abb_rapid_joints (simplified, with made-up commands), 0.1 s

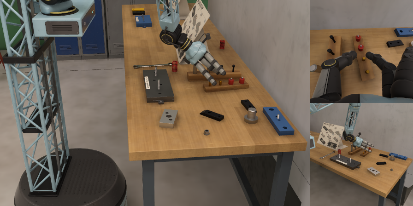R joints 30 60 30 124 11 -53 55, 769 -40 93, 79 -6 -61, -5 -100 4, 26, tips 0 -26 176, 30 122 159, 0 23 178, -30 122 159. Torso joints 678. Base. Camera 517 -1674 775, -2 88 -47, 100 2 -1
MoveAbsJ [30.2,60.0,30.4,124.0,10.8,-53.1,54.7], v10, fine, tool0;
g_MoveTo 25.6;
Set_thumb [0.0,-25.7,175.8];
Set_index [30.3,122.3,159.2];
Set_middle [0.0,23.2,177.8];
Set_ring [-30.3,122.3,159.2];
Set_torso [677.8];
Set_base [0.0,0.0,0.0];

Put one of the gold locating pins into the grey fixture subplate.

MoveAbsJ [30.2,60.4,30.2,123.7,10.7,-53.3,54.8], v20, fine, tool0;
Set_thumb [0.0,-26.2,176.2];
Set_index [30.3,125.5,156.0];
Set_middle [0.0,23.9,178.6];
Set_ring [-30.3,125.5,156.0];
